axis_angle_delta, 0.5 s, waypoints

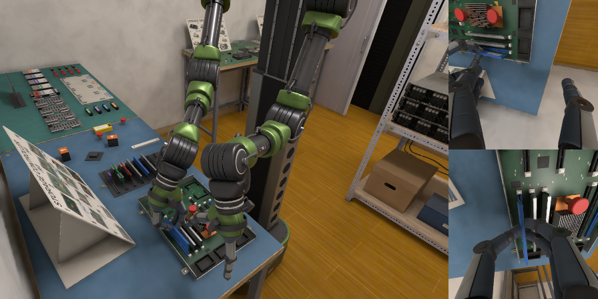R 601 160 58, -8 12 -99, -99 10 9, 0, tips 0 -9 144, 12 8 146, -12 8 146. L 614 329 145, 10 -28 -96, 14 96 -26, 126, tips 0 75 146, 12 -74 146, -12 -74 146. Base. Camera 908 609 702, -62 -55 -57, -70 71 7

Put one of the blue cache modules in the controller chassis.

right position: -0.2 -0.4 0.1; thumb: 0.0 2.4 -1.4; index: 0.0 -2.0 -1.1; middle: 0.0 -2.2 -1.2
left position: 0.0 -0.1 0.1; gripper: 12.6; thumb: 0.0 0.0 0.0; index: 0.0 0.0 0.0; middle: 0.0 0.1 0.0
base: 0.0 0.0 0.0
